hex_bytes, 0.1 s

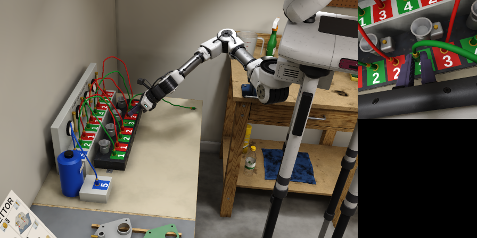R -163 980 1530, -72 70 7, 12 3 99, 12. Base. Camera 1087, 3 55 84, 100 -5 0

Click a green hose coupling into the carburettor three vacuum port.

7EB80486F80780D7EDFFF800800800
